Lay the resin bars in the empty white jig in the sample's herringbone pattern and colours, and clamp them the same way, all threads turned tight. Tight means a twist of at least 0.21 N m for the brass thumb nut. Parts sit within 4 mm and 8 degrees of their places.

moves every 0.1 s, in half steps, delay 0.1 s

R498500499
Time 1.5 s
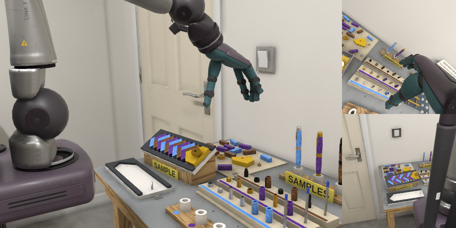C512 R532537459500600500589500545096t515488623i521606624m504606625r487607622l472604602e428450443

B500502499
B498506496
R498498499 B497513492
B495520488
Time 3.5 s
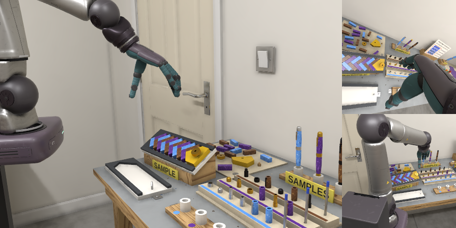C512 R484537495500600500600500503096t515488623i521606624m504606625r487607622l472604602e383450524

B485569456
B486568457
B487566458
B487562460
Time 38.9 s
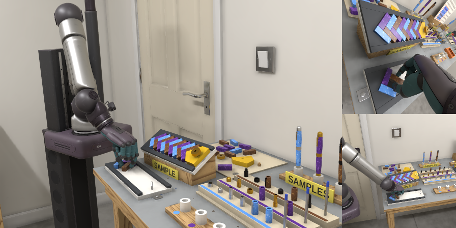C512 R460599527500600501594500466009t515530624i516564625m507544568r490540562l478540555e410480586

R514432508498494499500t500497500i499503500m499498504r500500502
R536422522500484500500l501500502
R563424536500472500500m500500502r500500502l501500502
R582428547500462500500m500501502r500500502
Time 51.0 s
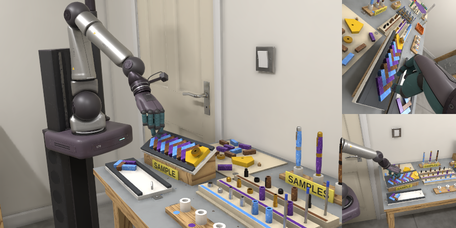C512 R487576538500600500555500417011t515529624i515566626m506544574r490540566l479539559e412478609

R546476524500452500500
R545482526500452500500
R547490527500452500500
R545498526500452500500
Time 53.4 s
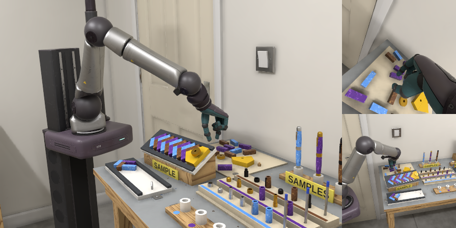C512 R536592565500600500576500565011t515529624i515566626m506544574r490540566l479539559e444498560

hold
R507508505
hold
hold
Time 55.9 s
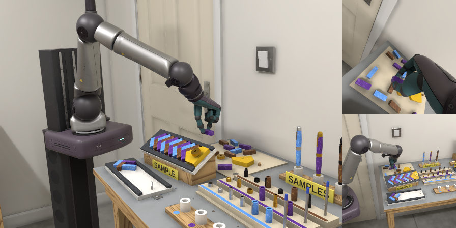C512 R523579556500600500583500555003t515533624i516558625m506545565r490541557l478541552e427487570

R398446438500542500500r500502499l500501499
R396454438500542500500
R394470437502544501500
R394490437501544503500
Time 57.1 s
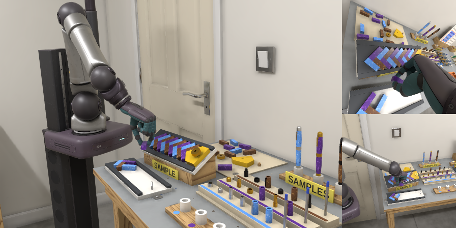C512 R472584524500600501599500484003t516533624i516558625m506545563r490543556l478542551e411480586

R441556466500526500500
R465534480
hold
hold
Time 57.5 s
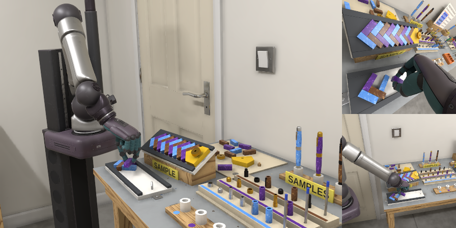C512 R463593518500600501596500471003t516533624i516558625m506545563r490543556l478542551e409481582

hold
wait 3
R502498501
hold
hold
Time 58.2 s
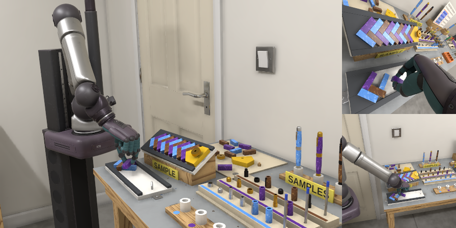C512 R464593518500600501596500471003t516533624i516558625m506545563r490543556l478542551e409481582

hold
R497514501498506499500
R497526503500510500500
R494534508500510500500
R494528515500508500500
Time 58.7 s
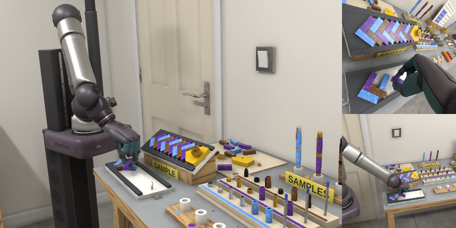C512 R463594518500600500595500468003t516533624i516558625m506545563r490543556l478542551e409482581

R497518523
R501510529
R503504528
R504502526t502509497i501491497
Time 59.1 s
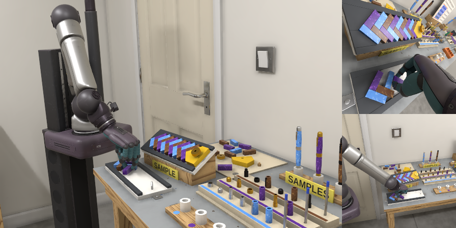C512 R463599522500600500594500465003t516533624i516558625m506545563r490543556l478542551e409482581

Rt500503499i500497499
Rt500499500i500501500
R499500502t500497500i500503500
Rt500497500i500503500
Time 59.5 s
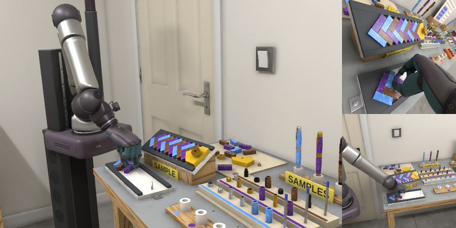C512 R464599525500600500594500465005t516532624i516560625m506545563r490543556l478542551e409481582

hold
R499500502i500503500m500499503r500498502l500499501
Rm500499507r500498506l501498505
Ri499502500m500500505r500500505l500499503
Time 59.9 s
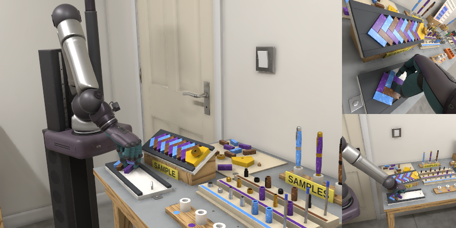C512 R464599525500600500594500465009t516530624i516563625m506544565r490541557l478541552e409481582

Rm500500503r500500503l501499505
R500494500m500500502r500500502l500499504
R500470500m500500502r500500502
R503442503500498500500t500499501m500500502r500500502
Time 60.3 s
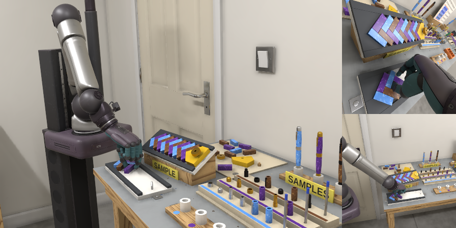C512 R464599525500600500594500465010t516529624i515565625m506543569r490541562l478540558e409481583

R523424518500492500500m500500502r500500502l501500501
R546420535500486500500m500500502r500500502
R569422552500480500500m500500502
R586426563500476500500m500500502r500499501l500500501
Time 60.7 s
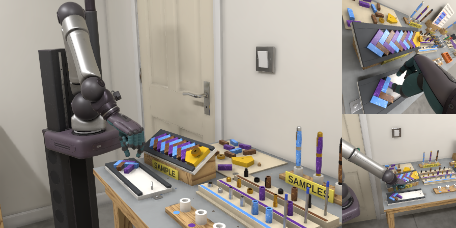C512 R469586528500600500595500470010t515528625i515565625m506543572r490541565l479539559e412478595

R594430569500474500500m500500502r500499501
R598434571500472500500m500501502
R601446574500472500500
R604462576500470500500
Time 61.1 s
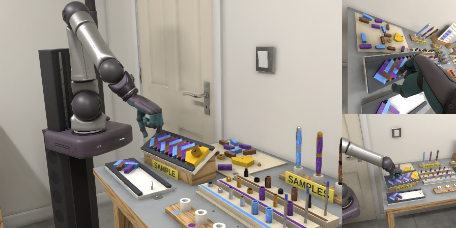C512 R485575540500600500599500485011t515528625i515565625m506543574r490540566l479539560e413478602

R608484577501470498500
R610502578501468498500
R608522577501470498500
R606536577501470498500
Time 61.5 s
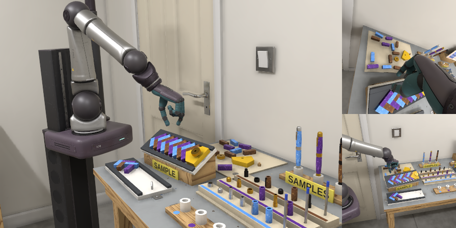C512 R504572553500600500600500503011t515528625i515565625m506544574r490540566l479539560e416479594

R604546576501470498500
R603550575501470498500
R603552575500472500500
R601552574500472500500
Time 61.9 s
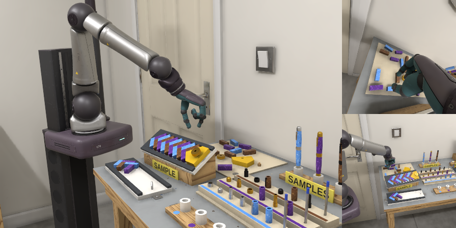C512 R522580566500600500598500521011t515528625i515565625m506544574r490540566l479539560e426483580

R599550573501472498500
R592548568501474498500
R584550563499476497500
R573552553499480497500
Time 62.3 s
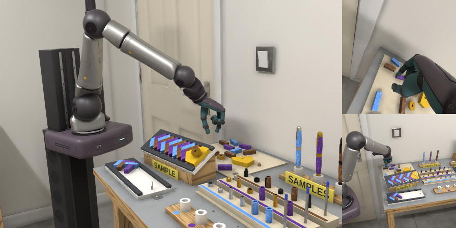C512 R539589578499600500593500536011t515528625i515565625m506544574r490540566l479539560e443491571

R548538536501486498500
R523520518
hold
hold
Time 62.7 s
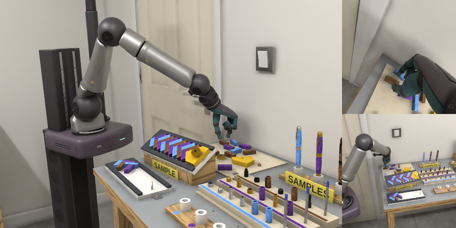C512 R547595584500600500590500544011t515528625i515565625m506544574r490540566l479539560e450495569

hold
hold
hold
R496498498
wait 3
R496516500
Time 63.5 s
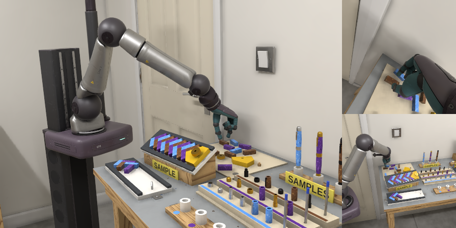C512 R547595584500600500590500544011t515528625i515565625m506544574r490540566l479539560e450495569

R496532500t500506500i501495500
R496534500
R498522499t499506500i500495500
Ri500495500
